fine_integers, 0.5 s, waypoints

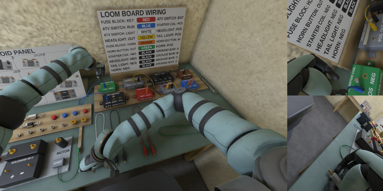R 260 132 -3, 0 0 -100, 1 100 0, 10, tips 14 23 90, 14 56 91, 5 37 62. L 681 56 122, 6 9 -99, -87 50 -1, 13, tips 13 -22 104, 13 -57 105, 6 -37 63. Base. Head -16 43. Camera 120 -22 545, 64 -20 -74, -27 -96 3
25982,13152,-287,193,31409,-8,1021,1419,2338,9022,1447,5574,9089,538,3663,6201,68082,5557,12246,-15224,26383,718,1255,1279,-2176,10412,1286,-5682,10500,550,-3699,6268,0,0,0,-2788,7510

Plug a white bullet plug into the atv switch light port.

25980,13143,-359,189,31408,-21,212,1419,2838,9021,1468,4856,9131,537,3665,6213,68077,5487,12245,-15222,26380,732,1319,1279,-2135,10408,1250,-5693,10490,461,-3690,6284,3,1,3,-2815,7510
